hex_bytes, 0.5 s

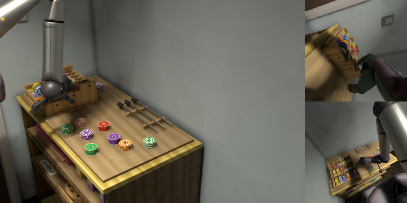R -350 671 1338, 38 73 57, -55 -32 77, 43, tips 15 7 124, 15 87 126, 6 43 74, -10 40 66, -21 39 60. Base. Camera 784, 0 46 89, 100 0 0

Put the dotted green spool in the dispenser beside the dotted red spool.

A464A06EB7DA6683E18D4800800800800800800800800800800800800800800800800800800
